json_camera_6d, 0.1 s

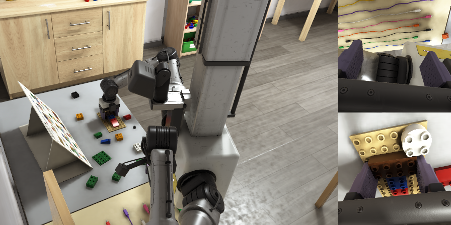R -314 8 1734, -11 76 64, 84 -28 47, 62. L -40 202 931, -12 76 63, -20 -64 74, 94. Base. Camera 1182, 11 -76 -64
{"right": {"position": [-0.314, 0.008, 1.734], "rotation": [-0.534, -0.592, 0.603, 0.838, -0.277, 0.470], "gripper": 0.062}, "left": {"position": [-0.040, 0.202, 0.931], "rotation": [-0.973, 0.038, -0.226, -0.197, -0.644, 0.740], "gripper": 0.094}, "base": [0.000, 0.000, 0.000]}

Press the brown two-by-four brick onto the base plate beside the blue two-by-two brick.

{"right": {"position": [-0.313, 0.009, 1.734], "rotation": [-0.534, -0.592, 0.603, 0.838, -0.277, 0.470], "gripper": 0.073}, "left": {"position": [-0.039, 0.202, 0.930], "rotation": [-0.973, 0.038, -0.226, -0.197, -0.643, 0.740], "gripper": 0.094}, "base": [0.000, 0.000, 0.000]}
